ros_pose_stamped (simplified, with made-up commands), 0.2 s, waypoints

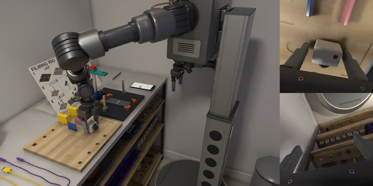R 226 -222 26, 0 0 -100, 0 100 0, 110. L 411 410 40, 0 0 -100, 10 -99 0, 73. Base. Camera -258 1043 703, 46 -75 -48, -86 -51 -2
right_pose: {position: {x: 0.2260, y: -0.2215, z: 0.0262}, orientation: {x: 0.000, y: -1.000, z: 0.000, w: 0.000}}
right_gripper: {position: 0.1100}
left_pose: {position: {x: 0.4105, y: 0.4099, z: 0.0403}, orientation: {x: 0.999, y: 0.052, z: 0.000, w: 0.001}}
left_gripper: {position: 0.0725}
base: {forward: 0.0000, left: 0.0000, turn_left: 0.000}

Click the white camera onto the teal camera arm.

right_pose: {position: {x: 0.2261, y: -0.2217, z: 0.0261}, orientation: {x: 0.000, y: -1.000, z: 0.000, w: 0.000}}
left_pose: {position: {x: 0.4106, y: 0.4096, z: 0.0401}, orientation: {x: 0.999, y: 0.052, z: 0.000, w: 0.001}}
left_gripper: {position: 0.0325}
base: {forward: 0.0001, left: 0.0000, turn_left: 0.000}
